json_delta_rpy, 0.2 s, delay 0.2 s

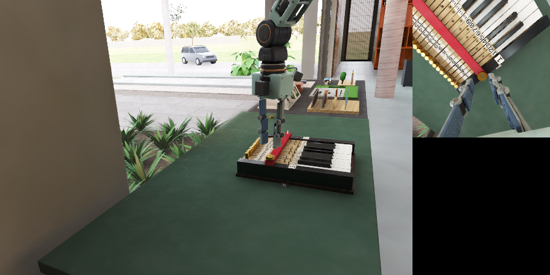R 519 -71 116, 1 1 -100, -91 42 0, 35. Base. Camera 318 732 405, 42 -85 -32, -90 -43 -5

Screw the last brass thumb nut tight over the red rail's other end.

{"arm": {"grip": 0.26}, "base": {"forward": 7.4, "left": -17.6, "turn_left": 0.0}}
